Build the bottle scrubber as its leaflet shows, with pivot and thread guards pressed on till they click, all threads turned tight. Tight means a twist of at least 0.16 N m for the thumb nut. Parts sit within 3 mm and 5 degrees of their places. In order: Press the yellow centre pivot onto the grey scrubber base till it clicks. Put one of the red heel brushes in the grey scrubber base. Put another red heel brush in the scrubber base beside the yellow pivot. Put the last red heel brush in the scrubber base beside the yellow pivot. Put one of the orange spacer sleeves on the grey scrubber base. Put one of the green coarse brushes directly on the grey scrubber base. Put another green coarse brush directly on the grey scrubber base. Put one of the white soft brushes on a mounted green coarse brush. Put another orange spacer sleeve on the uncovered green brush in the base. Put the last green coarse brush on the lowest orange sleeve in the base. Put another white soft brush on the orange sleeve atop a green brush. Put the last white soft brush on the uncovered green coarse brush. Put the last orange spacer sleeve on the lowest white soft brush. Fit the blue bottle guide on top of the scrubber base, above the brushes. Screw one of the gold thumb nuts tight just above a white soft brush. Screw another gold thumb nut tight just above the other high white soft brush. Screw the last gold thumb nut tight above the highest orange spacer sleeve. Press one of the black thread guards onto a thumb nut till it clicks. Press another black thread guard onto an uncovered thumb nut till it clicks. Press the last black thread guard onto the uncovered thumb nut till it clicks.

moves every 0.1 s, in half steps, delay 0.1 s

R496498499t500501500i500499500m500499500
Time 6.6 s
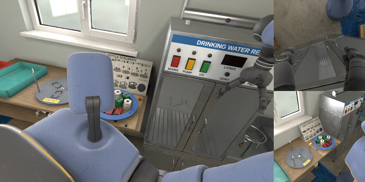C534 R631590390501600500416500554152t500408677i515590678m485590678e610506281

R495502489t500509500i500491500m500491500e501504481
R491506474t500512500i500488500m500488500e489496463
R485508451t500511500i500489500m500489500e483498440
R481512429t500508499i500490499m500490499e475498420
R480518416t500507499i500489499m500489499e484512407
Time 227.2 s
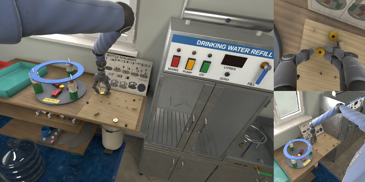C534 R448677503500600500600500501035t500471677i515528678m485528678e483523426

hold
R498500499
hold
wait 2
Rt500505500i500495500m500495500
hold
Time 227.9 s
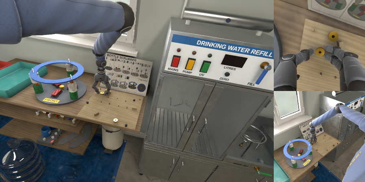C534 R448677503500600500600500501034t500471677i515528678m485527678e483523426

Rt500505500i500495500m500495500
Rt500505500i500495500m500495500
R499498497t500505500i500495500m500495500
Rt500505500i500495500m500495500
Rt500501500i500499500m500499500
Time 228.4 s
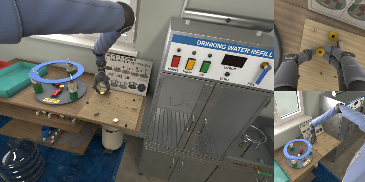C534 R448677503500600500600500501021t500478677i515521678m485521678e483522426

Rt500504498i500498499m500497499
R497500498t500508497i500495498m500495498
Rt500510496i500493497m500493497
hold
Rt500506498i500496499m500494498
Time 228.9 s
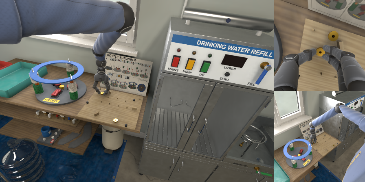C534 R448677503500600500600500501018t500480676i515520678m485520678e483522426

hold
hold
R498476499
R498450499
R498422499
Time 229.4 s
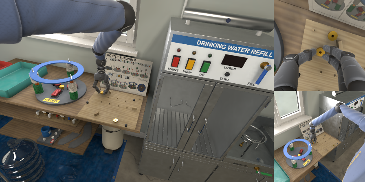C534 R448671503500600500600500501018t500479676i515520678m485520678e485519425

R499404497
R500394500
R498394499t500507498i500495498m500493498
R493394500t500508497i500494498
R488396497498498499500m500492498e507440490
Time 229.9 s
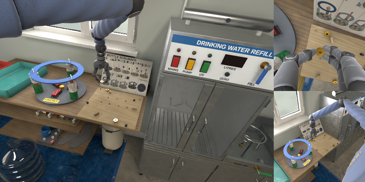C534 R448643503500600501600500501018t500479676i515520678m485520678e492502420

R472400495498494499500e495436497
R452408492498488499500
R429426488498484499500
R412446484497480501500
R401470482497478501500
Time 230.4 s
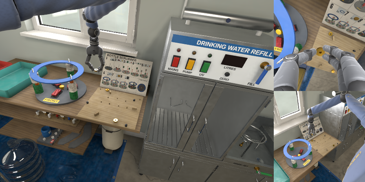C534 R433621501500600501599500514018t500480676i515520678m485520678e489488420

R396486483498476499500
R393496480500476500500t500505498i500496499m500494498
R393500480499476502500e443490534
R395500480499476502500
R394500481500476500500t500507498
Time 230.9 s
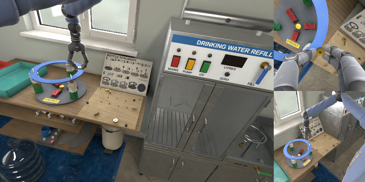C534 R404619496500600500593500536018t500479676i515520678m485520678e474485429

R394500479500476500500
R395500480499476502500
R394500481499476502500t500506498
R394500481500476500500
R393498480502476501500
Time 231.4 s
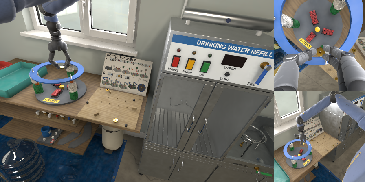C534 R375620491500600500582500557018t500479676i515520678m485520678e455485438

R394500481501476503500e423494525
R395500480499476502500e415496525
R395500480500476500500
R399504482502476501500
R407508483502478501500
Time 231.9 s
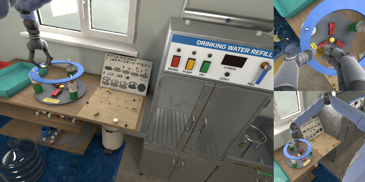C534 R346620487500600500567500574018t500479676i515520678m485520678e432484445

R434510487500486500500
R461512490500492500500
R482508495
hold
hold
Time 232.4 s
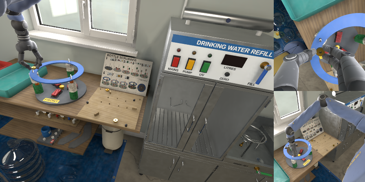C534 R336622485500600500561500579018t500479676i515520678m485520678e424486446

hold
hold
hold
R498502499
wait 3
R497500498
R492500502
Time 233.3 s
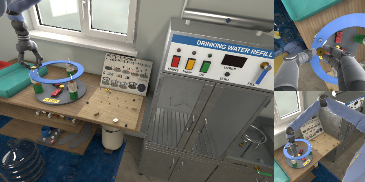C534 R336622485500600500561500579018t500479676i515520678m485520678e424486447

R488502504
R488502504
R488500504
R489500505
R491500503
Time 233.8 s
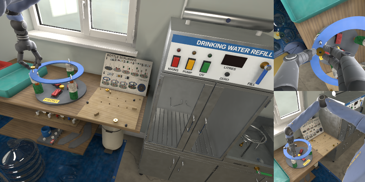C534 R333622487500600500561500579018t500479676i515520678m485520678e421487447

R491500503
R488500504
R488502504
R488502504
R489500505
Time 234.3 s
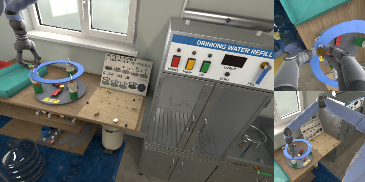C534 R331622488500600500561500579018t500479676i515520678m485520678e418487447

R491500503
R493504500
R496506499
R498508499
R498510499
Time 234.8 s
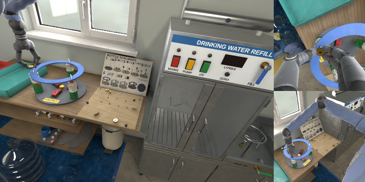C534 R329623489500600500561500579018t500479676i515520678m485520678e416488448

R498512499
R499510497
R498510496
R497510498
R498510499
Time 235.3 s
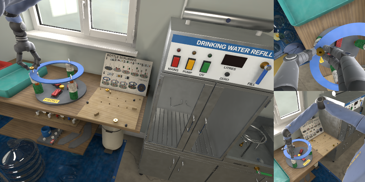C534 R329626489500600500561500579018t500479676i515520678m485520678e416490448

R499510497
R498510496
R497512498
R498512499
R499510497
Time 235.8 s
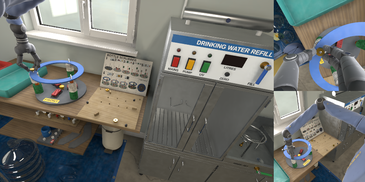C534 R329629489500600500561500579018t500479676i515520678m485520678e415492448

R498510496
R498510496m500493497
R498500499
Rt500507498i500495499m500492497
R498502496
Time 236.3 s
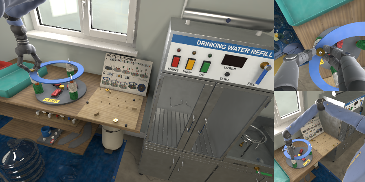C534 R330630490500600500561500579018t500479676i515519678m485520678e415493448

R498500496
hold
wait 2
R498502496500526500500
R498502499500566500500
R498500499500592500500t500508497
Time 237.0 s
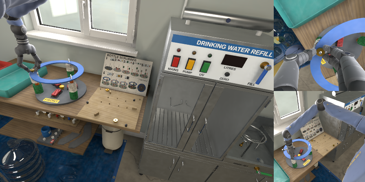C534 R329630490500600500578500563018t500479676i515520678m485520678e417496449

R499502497501598498500
R499502497501598498500
R499500497500598500500i500494498
R499500497498598499500
R499502497499600497500
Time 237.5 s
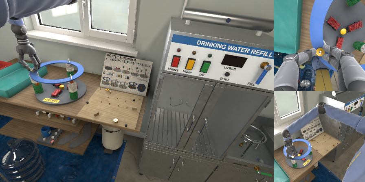C534 R330630490499600500596500473018t500479676i515519678m485519677e422507449

R498500496501598498500e506532502
R498500496501596498500
R499500494500598500500
R498500496500598500500
R496500495498598499500
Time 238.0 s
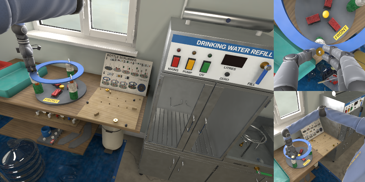C534 R330630490499600500535500406018t500478677i515518678m485518677e425516448

R496500495498598499500e498528499
R496500495501598498500
R496500495501596498500
R494500494500594500500
R494500494500594500500i500497499m500495499
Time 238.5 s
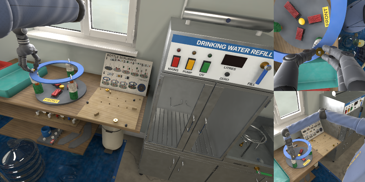C534 R331630490500600500446500416018t500478677i515518678m485518677e426524448

R494500494500594500500e496524499
R493500496500592500500e496518499
R493500496500592500500e496514499
R493500496500594500500e496508499
R493500496500594500500e494502501
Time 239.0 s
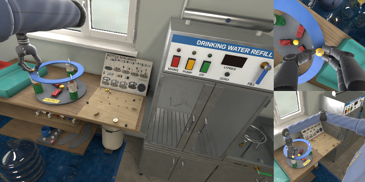C534 R331630490500600500400500490018t500478677i515518678m485518677e427529447

R493500496500594500500e494502501
R493500496500592500500e494500501
R493500496500592500500e494500501
R493500496500594500500e497500501
R493500496500594500500e497500501
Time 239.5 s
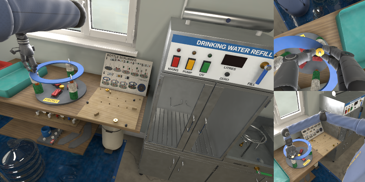C534 R331630490500600500431500572018t500478677i515518678m485518678e426529447

R495500497500594500500e497500501
R494500498500594500500e494502501
R494500498500570500500t500505498i500498499m500497499
R495500497500532500500t500499500i500499500m500499500e497500501
Rt500498500i500501500m500501500
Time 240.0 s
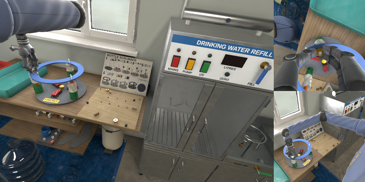C534 R330630490500600500492500600019t500478677i515519678m485519678e426529447

Rt500497500i500503500m500502500
Rt500496500i500504500m500504500
R497502498
Rt500498500
hold
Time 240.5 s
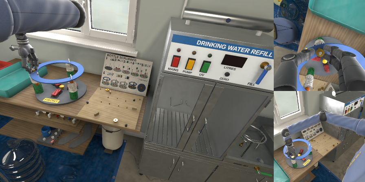C534 R330630490500600500492500600028t500473677i515523678m485523678e426529447

R498500499500478500500i500502500m500501500e499482502
R499500497500440500500m500501500e494466506
R498498499500414500500
R498500499500406500500m500501500
R499500497499406502500e499474502
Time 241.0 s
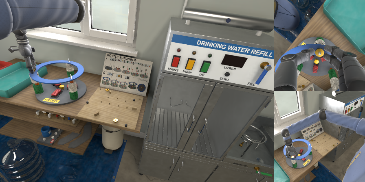C534 R330630490500600500439500579029t500473677i515525678m485524678e425523448

R499500497499408502500
R500500500500406500500e491468503
R500502500500406500500
R498498499501406503500
R499502497499406502500e492468504
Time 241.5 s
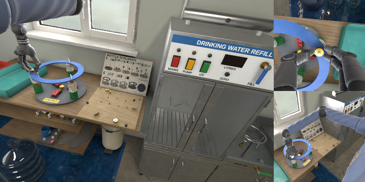C534 R330630490500600500400500500029t500473677i515525678m485525678e424515449

R500500500500404500500
R497498501500402500500
R497498498500402500500e489464502
R497502498500402500500
R498500499500400500500e486462500
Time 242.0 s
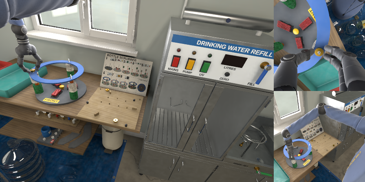C534 R330630490500600500441500419029t500473677i515525678m485525678e420504449

R498502499499400502500
R498500499499402502500e487460498
R497500498500402500500
R497498498500402500500
R499500497499402502500e481462497
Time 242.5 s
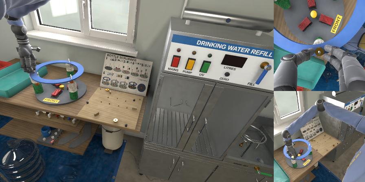C534 R330630490501600500532500405029t500473677i515525678m485525678e415494449

R499500497499400502500
R498500496499398502500
R497498498501396503500e471454493
R499500497502396501500
R499500497500398500500
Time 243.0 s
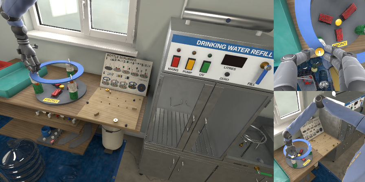C534 R330630490500600500597500475029t500473677i515525678m485525678e408481447

R499500497499398502500t500505500i500495500m500495500
R498500499499396502500e462458489
R499500497500396500500t500505500i500495500m500495500
R499500497500398500500t500500499i500495500m500495500
R502500497499412502500i500499500m500499500
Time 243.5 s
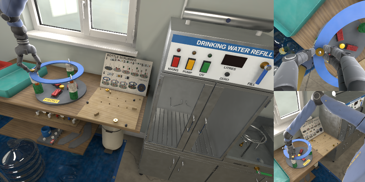C534 R330630490500600500574500568022t500476677i515521679m485520678e397470443

R501500498499450502500t500504499i500497499m500498499
Rt500508498i500495498m500496498
Rt500509498i500494498
Rt500505498i500496498m500498499
R498500499501514498500t500506498i500495498m500497499
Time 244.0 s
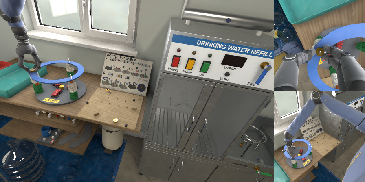C534 R330630489500600499557501582018t500478676i515520678m485518677e395468443

R498500499501552498500e531530511
R496500499500588500500
R498500499500602500500t500507498i500494498
R498500499501604498500t500508498m500496499
R498500499501604498500i500494498m500495498
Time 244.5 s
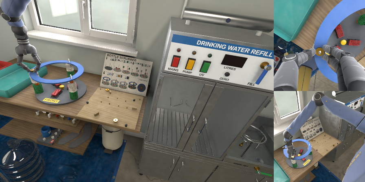C534 R330630490500600499598500519018t500478676i515519678m485518677e405478446

R498500499501602498500t500508497e528540509
R498500499501604498500
R498500499501602498500
R499500497501600498500
R499500497501600498500e521542505
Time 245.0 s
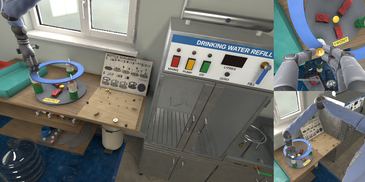C534 R330630490500600500570500428018t500478676i515519678m485517677e414490448

R499500497501598498500
R498500496501598498500
R498500496500598500500e518538502
R498500496500598500500
R498500496498598499500
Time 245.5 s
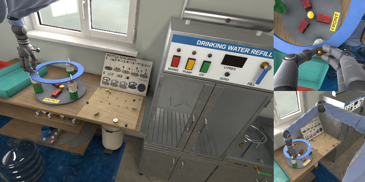C534 R330630490500600500482500402018t500478676i515519678m485517677e420501449

R498500496498598499500e512538501
R498500496501598498500
R497500493501598498500
R496500495500598500500e506532502
R496500495500598500500
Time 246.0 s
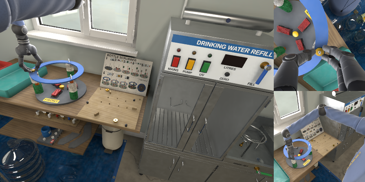C534 R330630490500600500409500458018t500478676i515518677m485517677e424512449

R494500494501596498500
R494500494500596500500
R494500494500594500500e500528500
R494500494498594499500e498524499
R493500496500594500500e498528499
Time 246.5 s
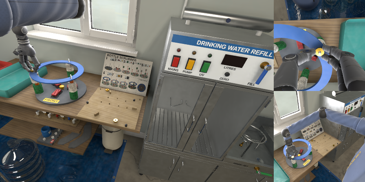C534 R331630490500600500412500547018t500478676i515518677m485517677e426520448

R493500496500592500500e502528497
R492500494500594500500e499526497
R492500494501594498500e497524498
R492500494501592498500t500507498m500497500e494524498
R492500497500562500500t500503499i500498499m500499499
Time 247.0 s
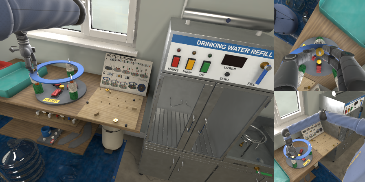C534 R331631490500600500482500598018t500478676i515519677m485518677e426527447

R492500497t500499500i500501500m500500499
Rt500498500i500502500m500502500
R492500497500500500500t500497500i500503500m500503500
Rt500497500i500503500
hold
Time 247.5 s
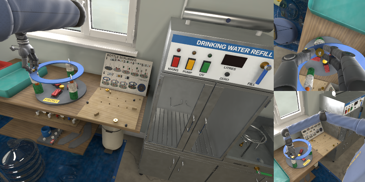C534 R330630490500600500493500600024t500475677i515521678m485521677e426528447

Rt500499500m500501500
R498500496500496500500t500501500
R499500497500466500500t500501500e498474503
R499502497500428500500
R498500499500410500500m500499500e492468504
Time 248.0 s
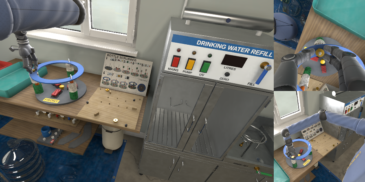C534 R330630490500600500465500594026t500474677i515523678m485522677e426524448

R499500497500408500500
R500498500500406500500
R498500499499406502500e492472504
R498502499499406502500i500501500m500501500
R498500499500404500500
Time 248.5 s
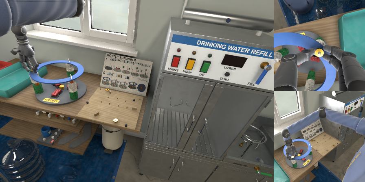C534 R330631490500600500405500531026t500474677i515523678m485522677e424516449

R500500500500404500500
R498500499499402502500m500501500e491462503
R498500499499402502500
R498498499500402500500
R497502498500402500500e487464501
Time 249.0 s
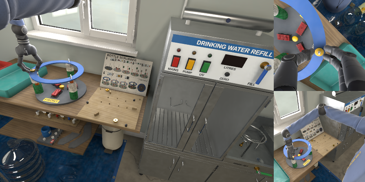C534 R330631490500600500420500441027t500474677i515524678m485523677e421507449

R497500498500402500500
R498500499500402500500e481460499
R498500499499402502500
R497500498499402502500
R497500498501402503500t500500499e478456497
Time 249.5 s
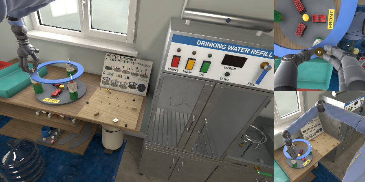C534 R330631490500600500502500400027t500474677i515524678m485523677e417496449

R499500497502402501500
R499498497500400500500m500501500
R498500496499398502500i500501500
R498500499499398502500t500500501
R498500499500398500500e467456492
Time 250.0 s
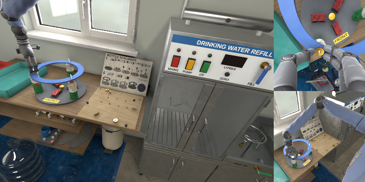C534 R330630490500600500584500445028t500474676i515524678m485524677e410484447

R498500496500396500500m500501500
R499498497499396502500t500501500m500501501
R499500497499398502500t500506500i500496501m500497501e465456488
R501500498500398500500
R499500497500396500500t500505500i500495500m500495500
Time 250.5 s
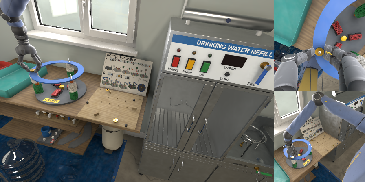C534 R330630490500600500591500541024t500476677i515522679m485522678e398472444

R501500496499396502500t500500499i500494500m500494500
R501500498499426502500i500498499
R500500500500468500500m500494500
Rt500504499i500497498m500499499
Rt500508498i500495498m500498498
